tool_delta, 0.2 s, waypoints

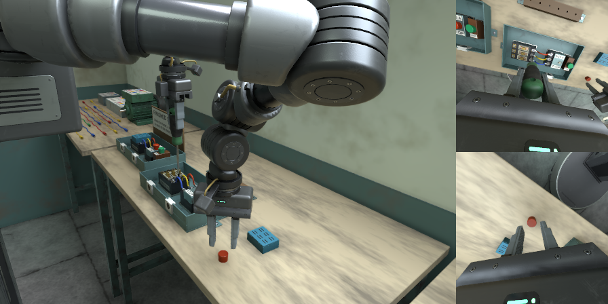R -2 402 523, 0 100 0, -99 0 15, 34. L -138 232 805, 1 100 1, 59 0 -80, 34. Camera 1272, 1 36 93, 100 -2 0

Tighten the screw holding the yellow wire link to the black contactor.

R500500500 L499499501500500530467
